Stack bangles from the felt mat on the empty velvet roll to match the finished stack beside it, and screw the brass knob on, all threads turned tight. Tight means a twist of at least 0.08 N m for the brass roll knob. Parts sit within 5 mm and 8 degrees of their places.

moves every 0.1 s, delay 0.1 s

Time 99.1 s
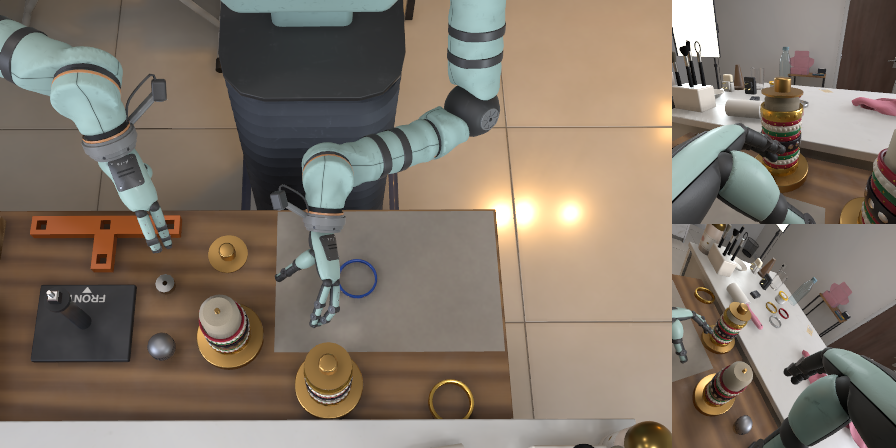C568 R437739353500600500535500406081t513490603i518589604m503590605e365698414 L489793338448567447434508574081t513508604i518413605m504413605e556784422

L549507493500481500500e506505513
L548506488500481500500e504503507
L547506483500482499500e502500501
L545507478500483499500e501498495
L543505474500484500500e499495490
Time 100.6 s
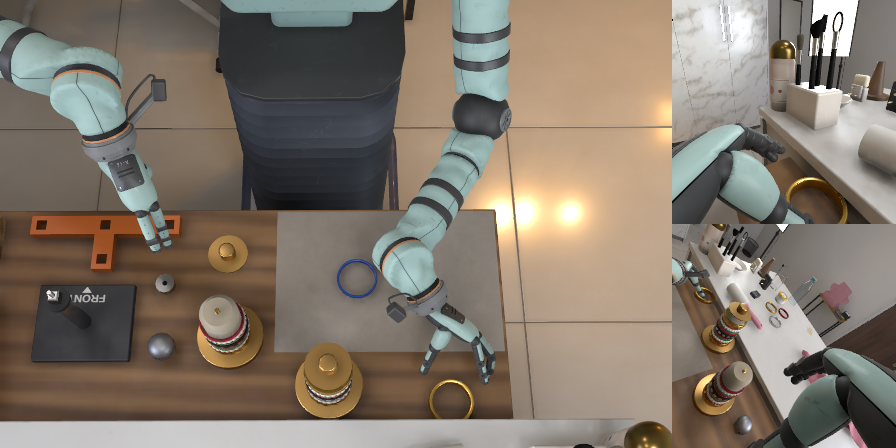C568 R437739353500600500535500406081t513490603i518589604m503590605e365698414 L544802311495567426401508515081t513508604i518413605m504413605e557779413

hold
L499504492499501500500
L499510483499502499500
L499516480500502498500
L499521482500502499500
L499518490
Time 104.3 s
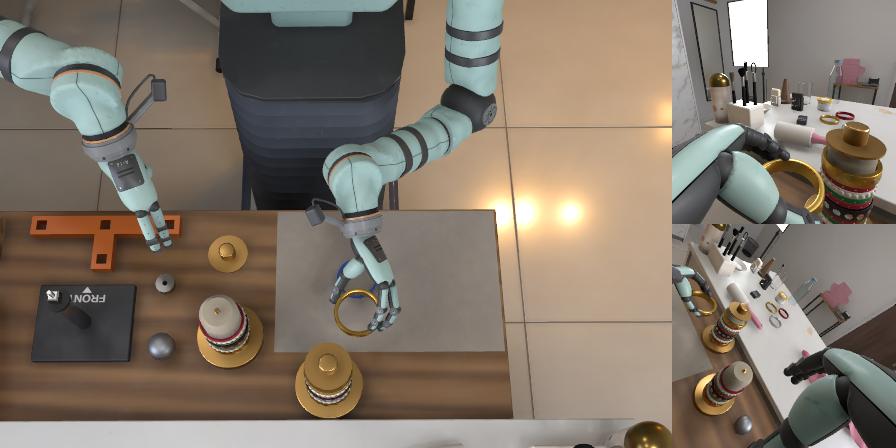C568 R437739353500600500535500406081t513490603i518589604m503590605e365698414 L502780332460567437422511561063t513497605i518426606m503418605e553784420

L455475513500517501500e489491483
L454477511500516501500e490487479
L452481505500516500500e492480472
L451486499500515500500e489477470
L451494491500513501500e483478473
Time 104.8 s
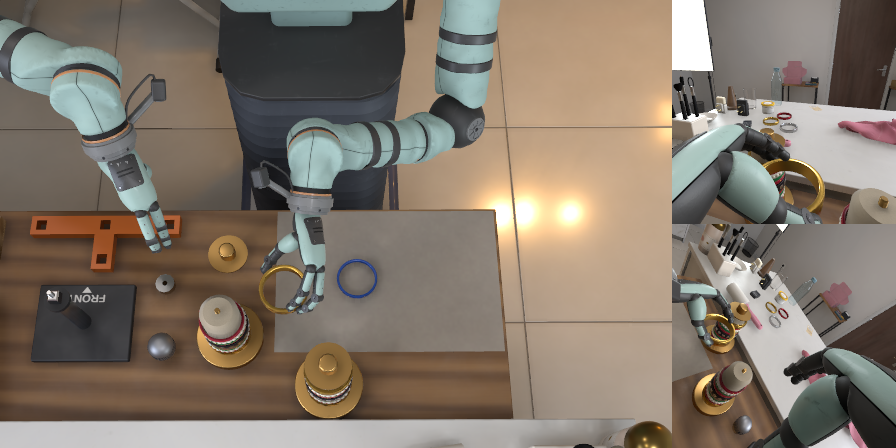C568 R437739353500600500535500406081t513490603i518589604m503590605e365698414 L472769336442567454446511584063t513497605i518426606m503418605e545775407

L453499485500511501500e479477476
L463500485500508500500e482480482
L475500489500505500500t499488500i499502500e487485487
L488500494500503501500e493492493
hold
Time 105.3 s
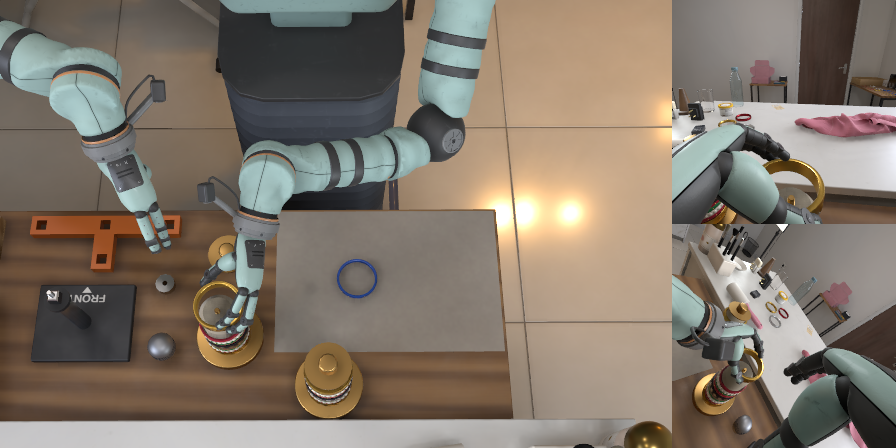C568 R436739353500600500535500406081t513490603i518589604m503590605e365698414 L454770330436567462458511590063t513497605i518426606m503418605e536766398

hold
hold
L500504502
L499510502
L500513502
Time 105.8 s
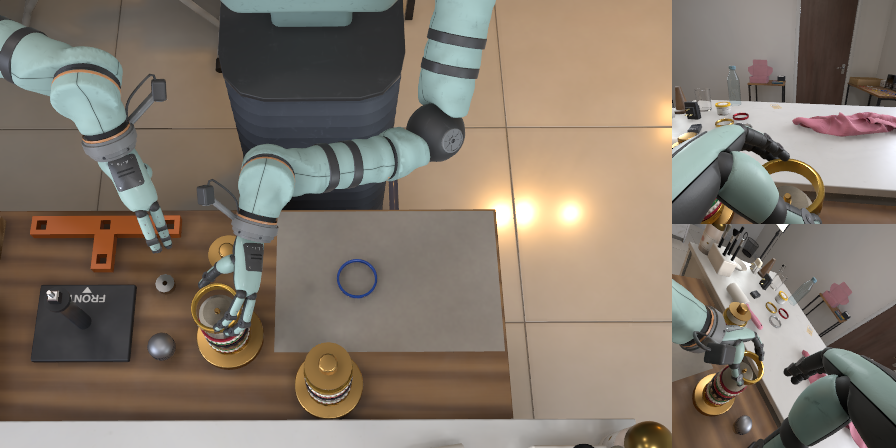C568 R437739353500600500535500406081t513490603i518589604m503590605e365698414 L454772330436567462458511590063t513497605i518426606m503418605e536767399

L501515502
L502517501
L502517501t499491500m501508500e503501501
L501514501t500497500i500501500m500503500
L501509501t500501500i500499500m500499500
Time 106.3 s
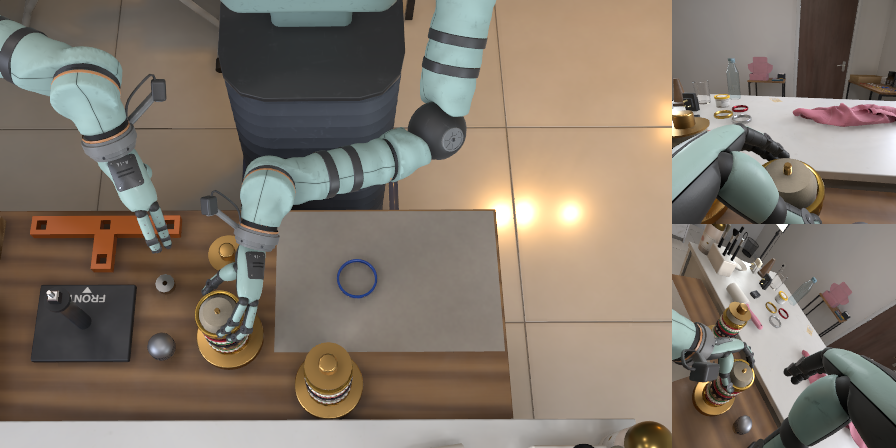C568 R437739353500600500535500406081t513490603i518589604m503590605e365698414 L454781330436567462458511590064t513497605i518425606m503417605e538769401

L501505502t500501500i500499500m500499500
Lt500502500i500499500m500498500
Lt500502500i500498500m500498500
Lt500506500i500495500m500495500
Lt500507499i499492499m500496500
Lt500506499i499493499m500499500
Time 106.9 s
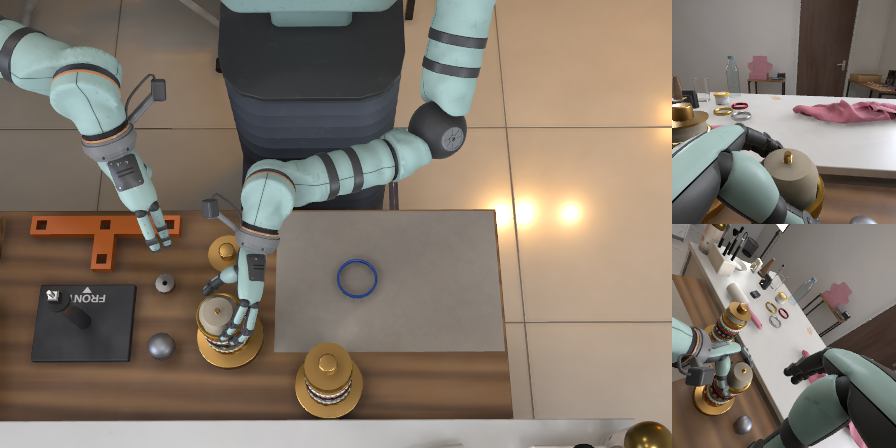C568 R437739353500600500535500406081t513490603i518589604m503590605e365698414 L454783330436567462458511590074t513503605i518419606m503413605e538769401

hold
R502501502500498500500t500505501i500495501m500494500 L506496503t500502500i500499500
R503507503500494500500t500511501i500489501m500489500 L515492509
R505514504500489500500t500511501i500488501m500488500 L526489515t500501500
R506519506500484500500t500513500i500488500m500488500 L536488521e532512511
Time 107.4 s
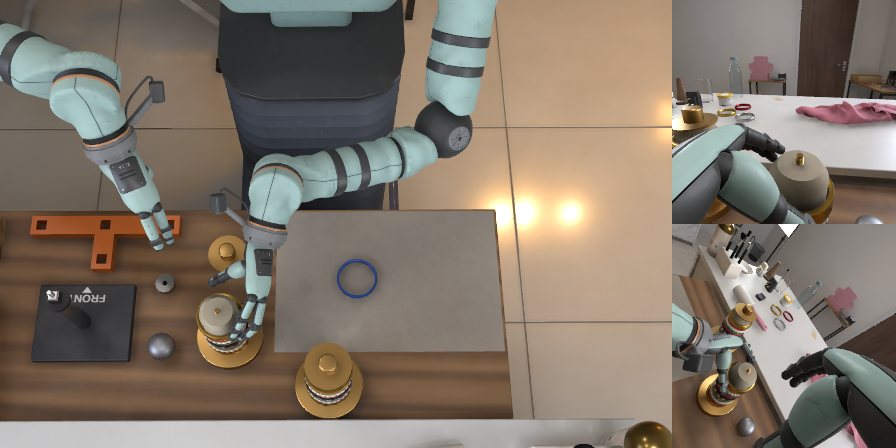C568 R437742354500600500541500409072t513497605i518581606m503582605e364699414 L458781333436567462458511590081t512508604i517414605m503413605e540771402

R507522506500482500500t500511500i500489500m500488500 L542491524e538512514
R507523506500482500500t500501500i500500499m500499500 L545497523e540512518
R506523506500481500500t500513499i500492499m500495499 L540501520e536509518
R506524506500481500500t500502500i500498500m500498500 L531502516e528505515
R506524506500481500500t500504500i500495500m500495500 L519502510
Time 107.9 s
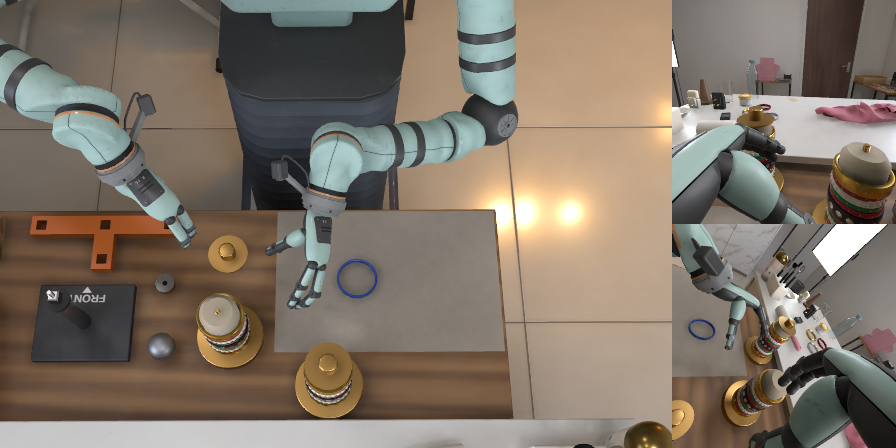C568 R440755357500600500570500429048t513510605i518569605m503571605e363707414 L479779344436567462458511590081t512508604i517414605m503413605e560777411

R506524506499481500500t500507499i500494500m500497500
R507524506499481500500t502523496i500485498m500493499
R506523505500482500500t500503500i500498500m500498500
R506523506500482500500t500494501i500505501
R507523506500481500500
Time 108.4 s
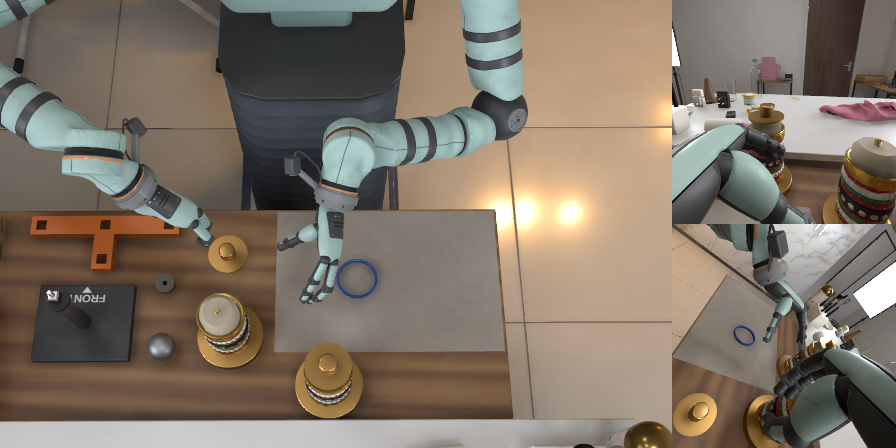C568 R444771360500600500592500461032t513519604i518562605m504566605e364718411 L482780345436567462458511590081t512508604i517414605m503413605e564778414

R507523506500481500500
R506524506500481500500i500501500m500501500
R506524506499481501500
R507523506499481501500t500499500
R507523506500481500500
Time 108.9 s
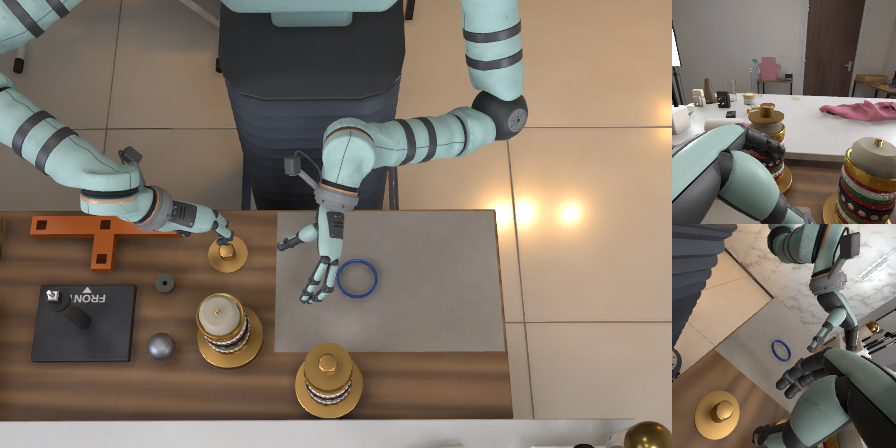C568 R447784362500600500600500494041t513513605i518567606m503567605e368727408 L482780346436567462458511590081t512508604i517414605m503413605e564778414

R506524506500482500500
R506523506500482500500
R506523506500481500500
R505520505499484501500
R505514504499488501500
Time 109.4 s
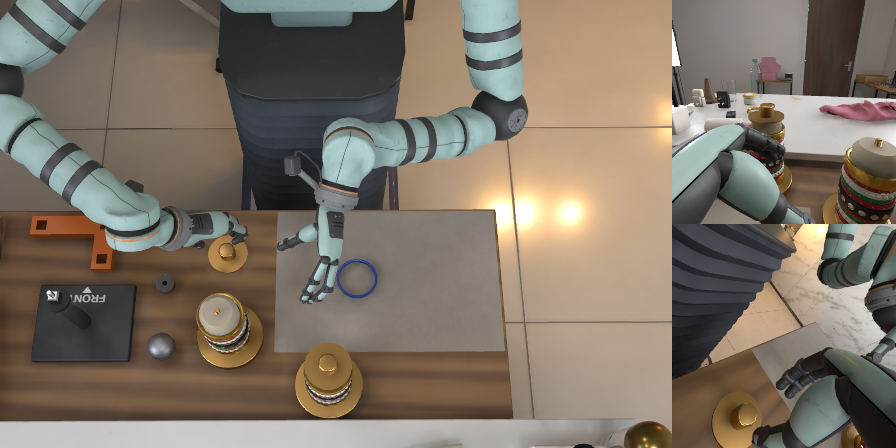C568 R450799365500600500595500532042t513512605i518567606m503567605e376739402 L482780345436567462458511590081t512508604i517414605m503413605e564778414

R503508503500492500500
R501503502 L501498502
hold
hold
hold
R501498501
